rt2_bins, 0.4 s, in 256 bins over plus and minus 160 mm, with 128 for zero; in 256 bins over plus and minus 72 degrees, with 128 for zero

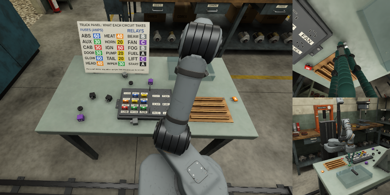R 533 -13 42, 0 0 -100, 99 12 0, 22. Base. Head 2 54. Camera 13 171 646, 59 2 -81, 3 -100 0

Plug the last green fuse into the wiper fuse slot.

0 118 127 130 128 128 94 164 128 128 128 128 128
